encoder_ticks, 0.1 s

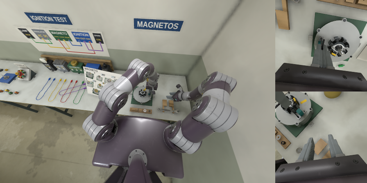R joints 30 27 60 81 84 38 20, 428 -242 934, 39 48 -79, 76 -64 -1, 40. L joints -33 50 22 74 1 33 31, 448 -64 937, 0 0 -100, 3 100 0, 3. Torso joints 829. Base. Camera 8 6 1688, 49 6 -87, 11 -99 0
2385,2353,2732,2972,3009,2477,2279,40,1674,2622,2299,2892,2054,2426,2396,3,829,0,0,2048

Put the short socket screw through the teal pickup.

2384,2353,2732,2972,3009,2477,2279,40,1674,2624,2300,2888,2058,2428,2045,0,829,0,0,2048
